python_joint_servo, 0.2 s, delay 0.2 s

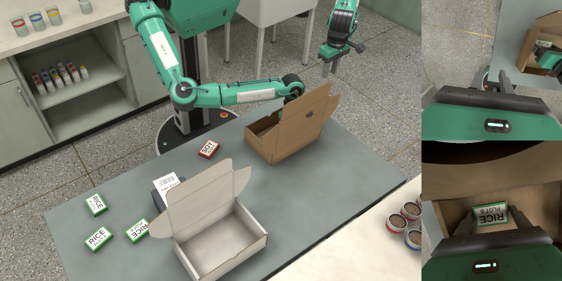R joints 61 8 -76 76 46 -84 64, 657 42 22, 26 1 -97, 2 -100 -1, 85. L joints 86 48 -89 103 87 -89 55, 588 240 184, 1 -1 -100, -1 -100 1, 35. Torso joints 677. Base. Camera 1301 -702 1048, -58 34 -74, 54 84 -5
right.servo_j([1.061, 0.140, -1.326, 1.326, 0.810, -1.467, 1.111])
right.gripper.move(0.085)
left.servo_j([1.508, 0.831, -1.545, 1.794, 1.518, -1.550, 0.956])
left.gripper.move(0.035)
torso.move(0.677)
base.move(0.000, 0.000, 0.000)

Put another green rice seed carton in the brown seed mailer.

right.servo_j([1.079, 0.145, -1.304, 1.370, 0.817, -1.528, 1.165])
left.servo_j([1.508, 0.832, -1.545, 1.795, 1.518, -1.550, 0.957])
